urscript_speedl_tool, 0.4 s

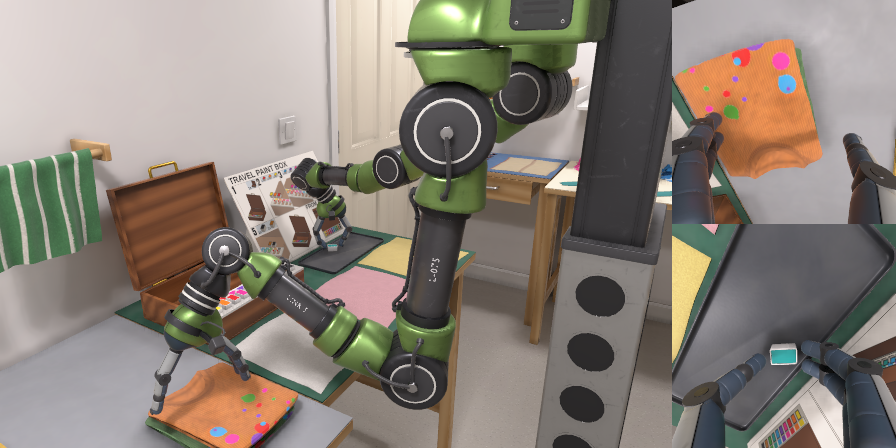R -23 610 1512, 0 100 0, -99 1 -12, 38, tips 0 -28 145, 12 27 147, -12 27 147. L -232 541 716, 0 100 0, -80 0 -60, 126, tips 0 75 145, 12 -74 147, -12 -74 147. Base. Camera 640, -1 34 94, 100 2 0

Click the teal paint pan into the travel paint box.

speedl(in_tool([0.000, 0.000, 0.006, 0.00, 0.00, 0.00]), a=5) # right
rq_move(182) # right
set_thumb([0.000, 0.005, -0.001]) # right
set_index([0.000, -0.006, -0.001]) # right
set_middle([0.000, -0.003, -0.001]) # right
speedl(in_tool([0.000, 0.000, 0.000, 0.00, 0.00, 0.00]), a=5) # left
rq_move(0) # left
set_thumb([0.000, 0.000, 0.000]) # left
set_index([0.000, 0.000, 0.000]) # left
set_middle([0.000, 0.000, 0.000]) # left
set_base([0.000, 0.000, 0.000])
